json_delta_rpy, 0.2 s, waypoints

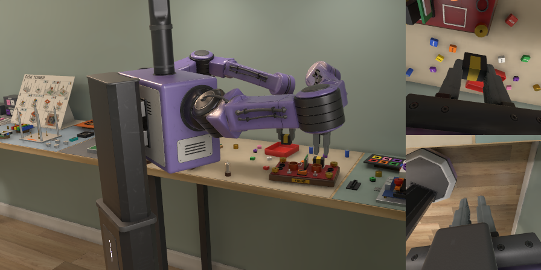R 391 -291 183, 0 0 -100, 59 -81 0, 16. L 543 37 124, 24 17 -95, -57 83 1, 35. Base. Camera -509 -1185 600, 48 83 -28, 86 -51 -5

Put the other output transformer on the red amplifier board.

{"right": {"position": {"x": -0.3, "y": 0.2, "z": 0.1}}, "left": {"position": {"x": -6.2, "y": -58.0, "z": -29.1}, "rotation": {"roll": -0.6, "pitch": -0.3, "yaw": 1.0}, "grip": 0.27}}
